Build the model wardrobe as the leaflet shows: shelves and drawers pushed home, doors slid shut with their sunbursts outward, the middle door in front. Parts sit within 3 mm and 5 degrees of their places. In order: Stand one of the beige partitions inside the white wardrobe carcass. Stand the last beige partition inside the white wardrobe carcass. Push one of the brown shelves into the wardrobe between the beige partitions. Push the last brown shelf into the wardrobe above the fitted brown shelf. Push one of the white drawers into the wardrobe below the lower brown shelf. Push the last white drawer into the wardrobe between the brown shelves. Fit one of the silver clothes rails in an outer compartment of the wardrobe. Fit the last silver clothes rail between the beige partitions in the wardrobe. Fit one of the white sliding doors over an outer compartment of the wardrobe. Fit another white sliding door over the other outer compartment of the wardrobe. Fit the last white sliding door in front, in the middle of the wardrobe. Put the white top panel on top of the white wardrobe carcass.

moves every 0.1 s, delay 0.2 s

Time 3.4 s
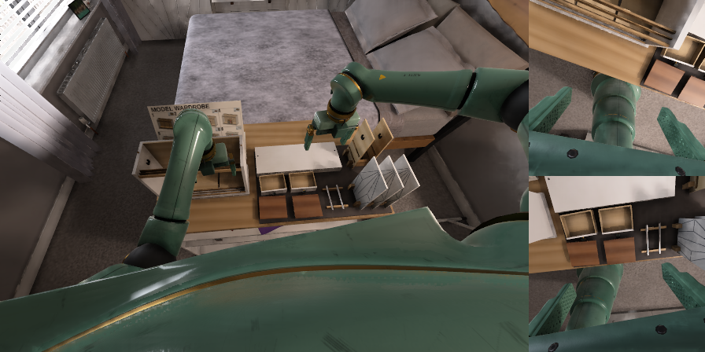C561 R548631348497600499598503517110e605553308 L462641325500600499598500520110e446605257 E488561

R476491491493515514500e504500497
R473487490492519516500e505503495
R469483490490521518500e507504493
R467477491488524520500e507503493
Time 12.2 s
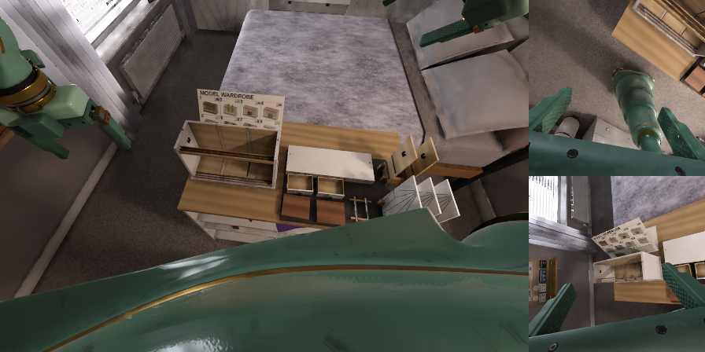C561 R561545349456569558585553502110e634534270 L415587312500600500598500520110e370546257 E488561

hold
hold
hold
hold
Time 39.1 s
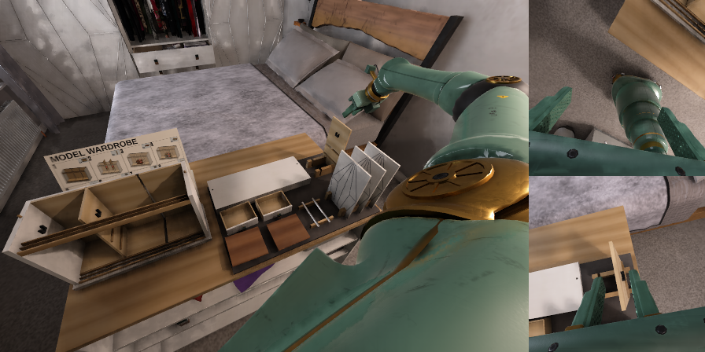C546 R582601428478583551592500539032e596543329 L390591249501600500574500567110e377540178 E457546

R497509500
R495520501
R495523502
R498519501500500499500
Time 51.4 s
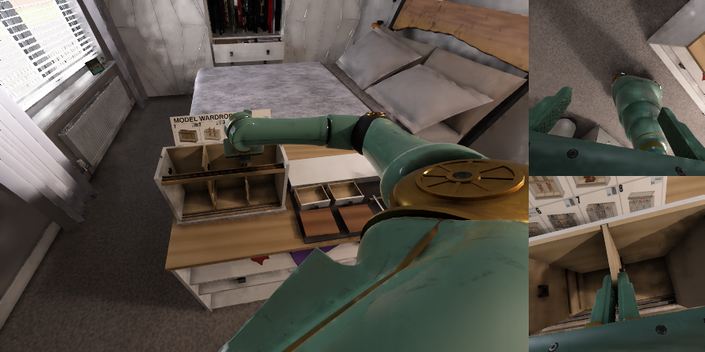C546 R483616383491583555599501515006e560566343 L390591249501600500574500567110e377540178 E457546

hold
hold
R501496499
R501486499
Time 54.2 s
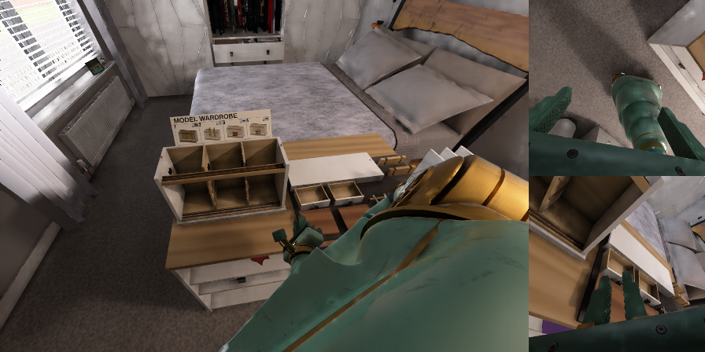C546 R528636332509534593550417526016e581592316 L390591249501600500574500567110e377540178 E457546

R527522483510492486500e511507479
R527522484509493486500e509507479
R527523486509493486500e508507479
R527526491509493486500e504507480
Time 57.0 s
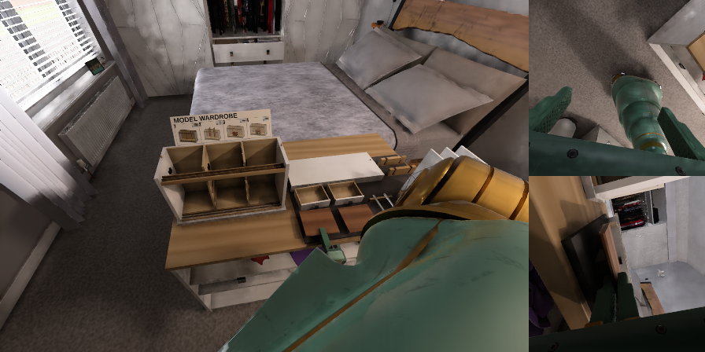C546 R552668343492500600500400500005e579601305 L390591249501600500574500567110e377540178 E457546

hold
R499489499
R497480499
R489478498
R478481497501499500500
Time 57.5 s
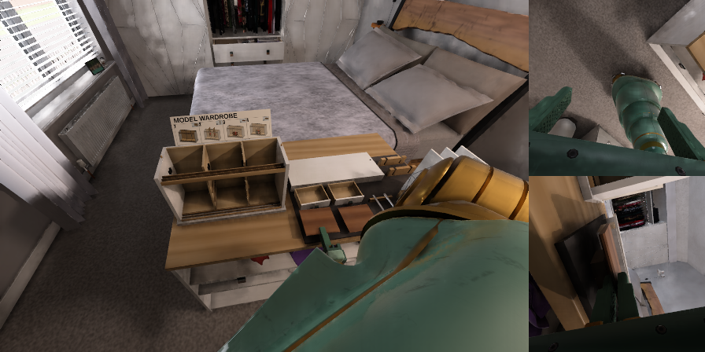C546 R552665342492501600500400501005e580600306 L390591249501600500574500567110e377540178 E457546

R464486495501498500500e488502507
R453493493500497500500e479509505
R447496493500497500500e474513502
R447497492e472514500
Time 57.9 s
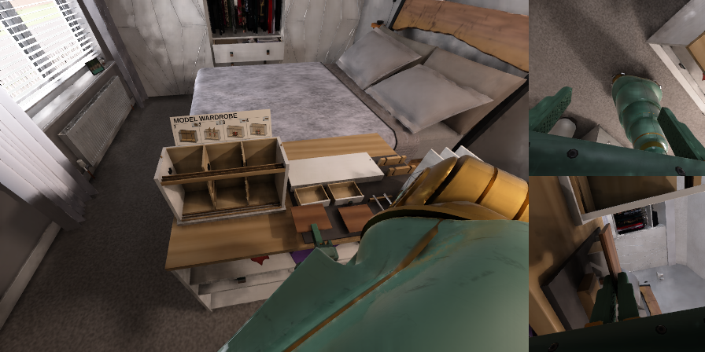C546 R540658341490501600500400501005e580598309 L390591249501600500574500567110e376540178 E457546

R447496492500497500500e470514500
R447496492500497501500e469513500
R447496493500497501500e466512499
R447497493500497500500
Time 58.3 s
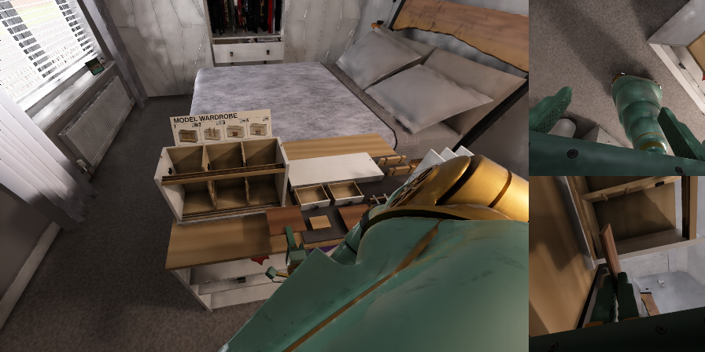C546 R518657338487501599500400501005e569603309 L390591249501600499574500567110e377540178 E457546

R447497492500497500500
R448496492500497500500
R450496495500497500500
R454498500e462501499
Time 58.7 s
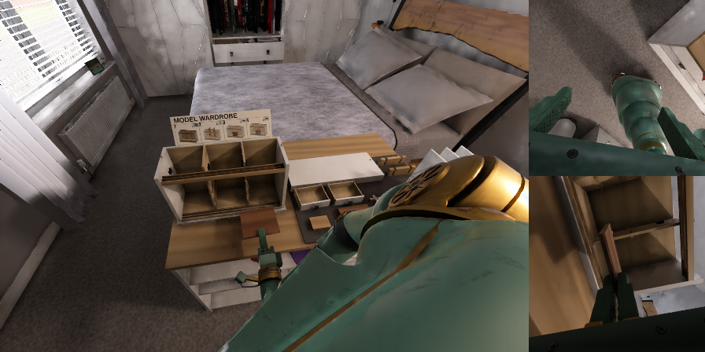C546 R495656335483500599500400500005e554608308 L390591249501600500574500567110e377540178 E457546

R464499508500498500500
R475500514
R484502519
R490502520
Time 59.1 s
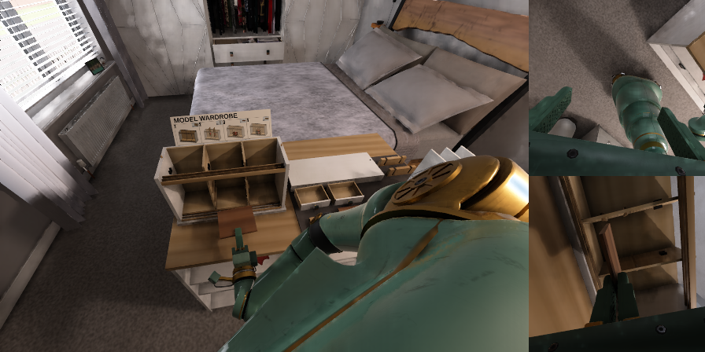C546 R477655337481500598500400500005e538609308 L390591249501600500574500567110e377540178 E457546

R495501514
hold
hold
hold
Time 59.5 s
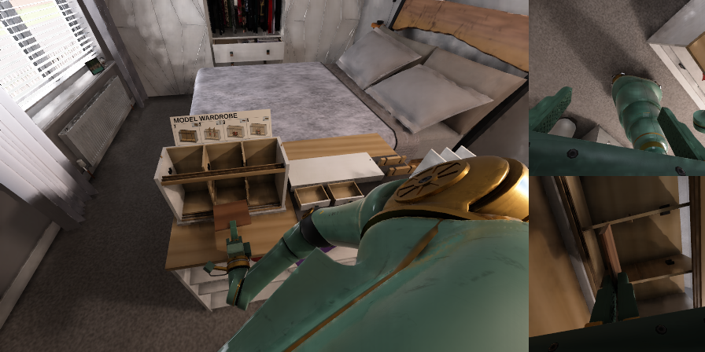C546 R473656343480500598500400500005e533607310 L390591249501600500574500567110e377540178 E457546

hold
R501500505
R501501509
R501500511
R501500510
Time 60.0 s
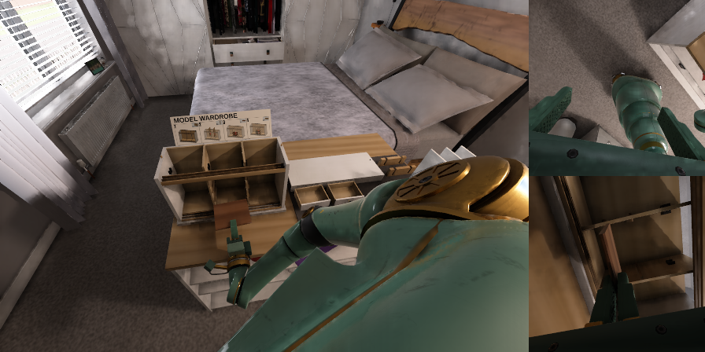C546 R473656345480500598500400500005e534607311 L390591249501600500574500567110e377540178 E457546

R500500509
R499499509500501500500
R496499512500504500500
R493500515500506500500
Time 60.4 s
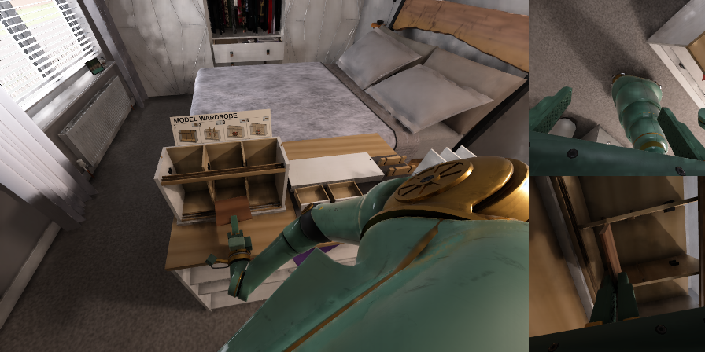C546 R473656349480500598500400500005e533606312 L390591249501600500574500567110e377540178 E457546

R492501520500506500500e480496499
R492500526500504500500
R493500532
R494500534
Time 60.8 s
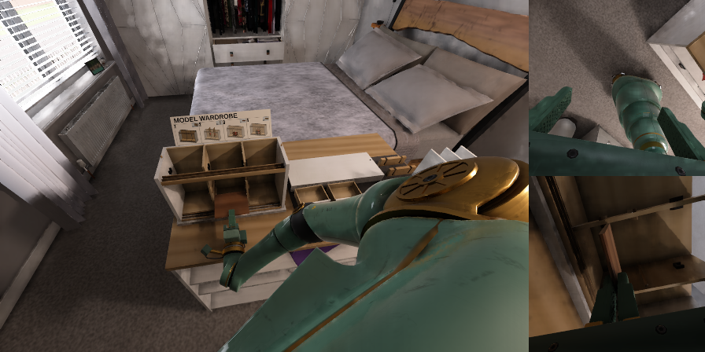C546 R471656357488500599500400500005e528605312 L390591249501600500574500567110e377540178 E457546

R495500532
R496500526
R498499515
hold
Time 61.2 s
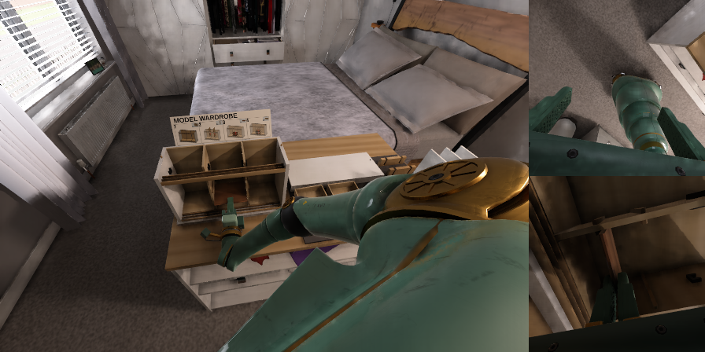C546 R468657371489500599500400500005e522602314 L390591249501600500574500567110e377540178 E457546

hold
hold
R500500500
hold
R500500500
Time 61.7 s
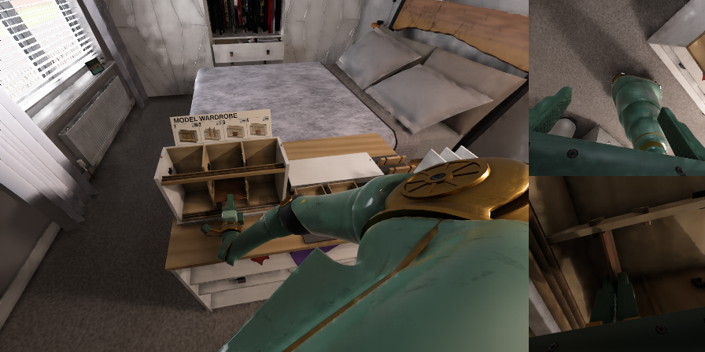C546 R468657373488500599500400500005e520601314 L390591249501600500574500567110e377540178 E457546

R500500501501500501500
R500500503
R500500504
R500499504
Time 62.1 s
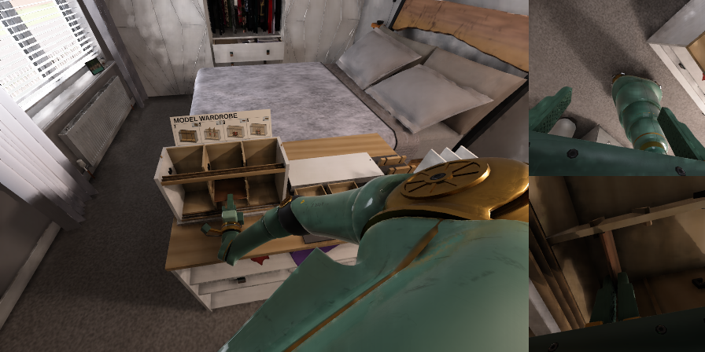C546 R468657373488500599501400500005e520601314 L390591249501600500574500567110e377540178 E457546

hold
R500500500
hold
hold
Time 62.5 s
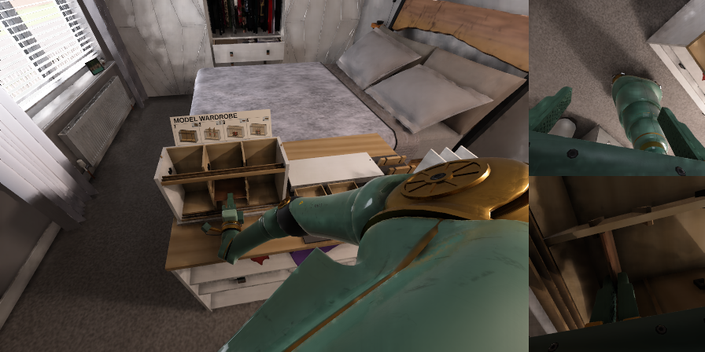C546 R468657374488499599501400499005e519601314 L390591249501600500574500567110e377540179 E457546

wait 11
R500500500500500500514
R500500500500500500511
hold
hold
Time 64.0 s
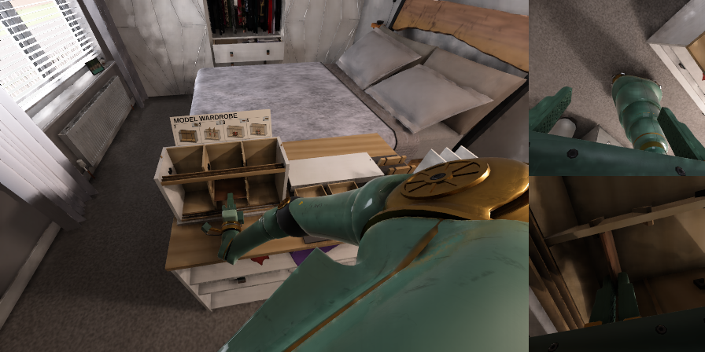C546 R468657374488499599501400499019e519601313 L390591249501600500574500567110e377540178 E457546

R501499494
R503499483
R506500471
R509500462
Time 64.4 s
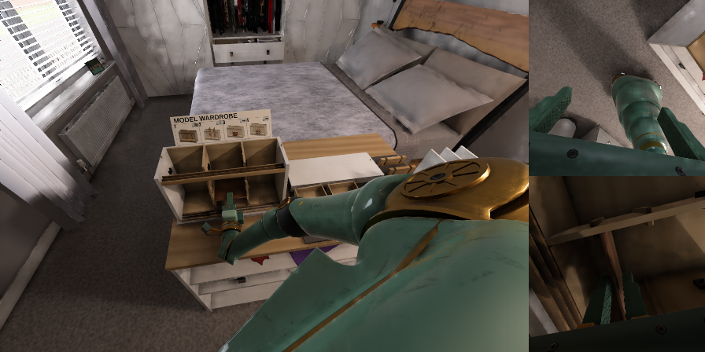C546 R468657373488499599501400499016e519601313 L390591249501600500574500567110e377540178 E457546

R514499457
R523499456
R532500458e533511492
R541500465e537508494
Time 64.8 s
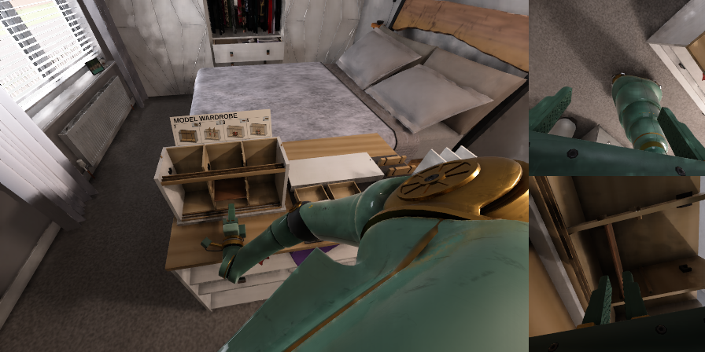C546 R471657359488500599501400500016e527605312 L390591249501600500574500567110e377540178 E457546

R548500474e542505495
R552500482e544502497
R554501487
R555501489
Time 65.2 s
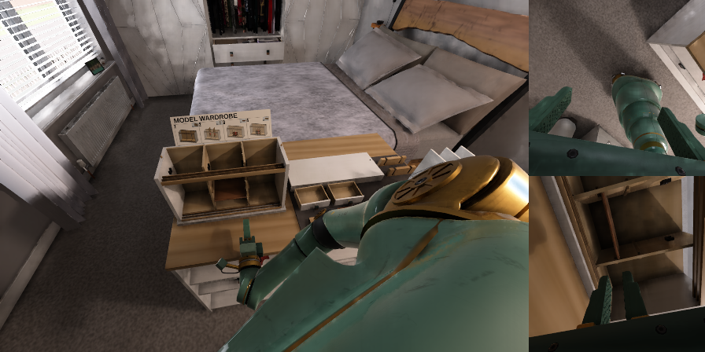C546 R487657344488500599501400500016e543608309 L390592249501600500574500567110e377540178 E457546

R555500489
R555500489
R556500489e537490495
R555500490
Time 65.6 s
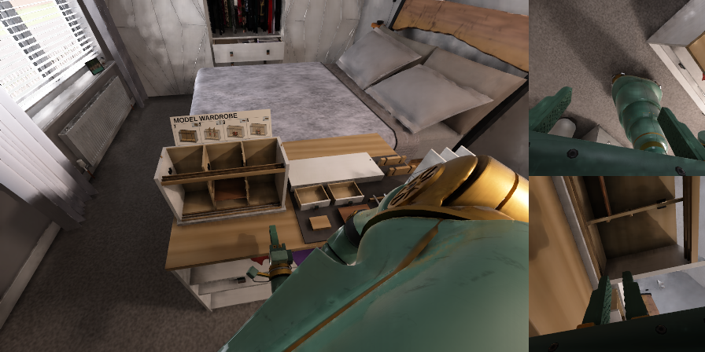C546 R510657338488500599501400500016e562607308 L390591249501600500574500567110e377540178 E457546

R554501490500500500500
R555501489
R555500489
R554500490
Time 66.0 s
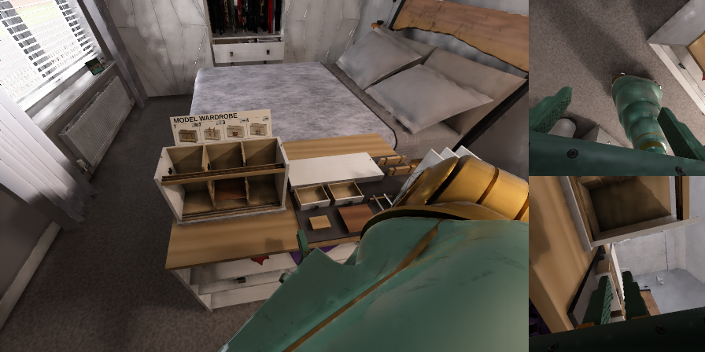C546 R533658333488500599501400500016e577602305 L390591249501600500574500567110e377540178 E457546

R554500490e524487490
R554500489500501500500e521488490
R554501489e520489488
R554501490e518490486
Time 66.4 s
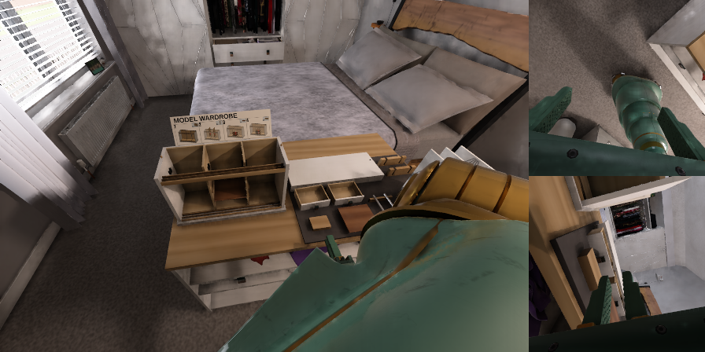C546 R556658329488500599501400500016e589596301 L390591249501600500574500567110e377540178 E457546

R553502493e515492487
R552506500e509496489
R544512510
R528517523
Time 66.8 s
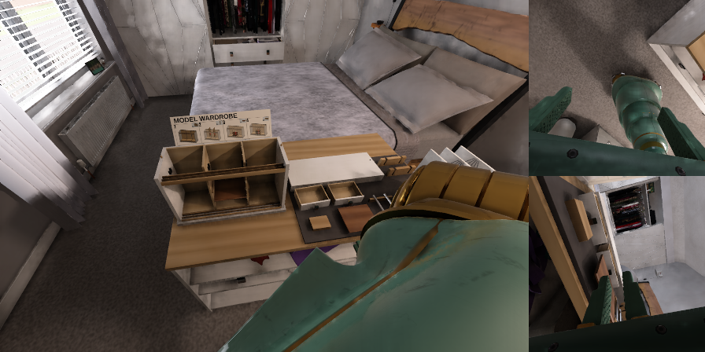C546 R579658325488500599501400500016e597592295 L390591249501600500574500567110e377540178 E457546

R514520530
R504518530
R499513522
hold
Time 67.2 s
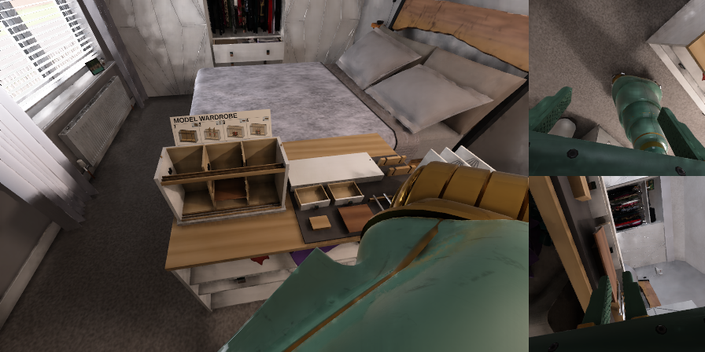C546 R593665333488499599501400499016e594595294 L390591249501600500574500567110e376540178 E457546

R499502503
hold
hold
hold
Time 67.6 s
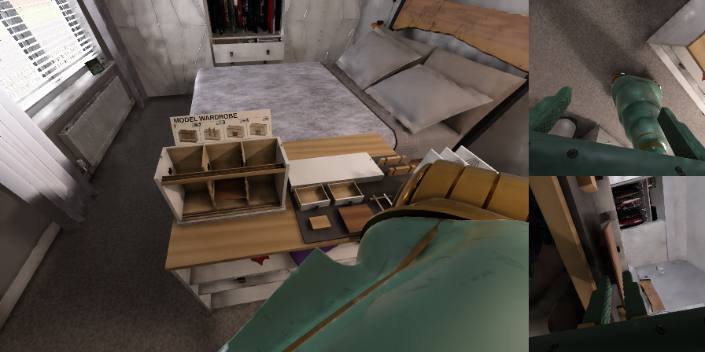C546 R593668338488499599501400500016e591598294 L390591249501600500574500567110e377540178 E457546

R499500505
R498499510
R498499513
R498500514
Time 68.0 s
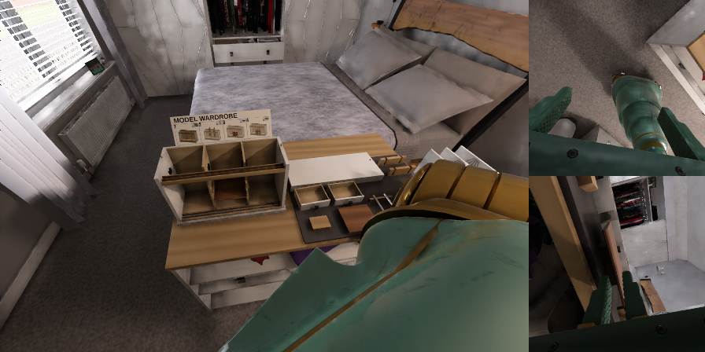C546 R592668340489500599501400500016e591597295 L390591249501600500574500567110e377540178 E457546

R498500513
R498500512
R499500507499500499500
hold
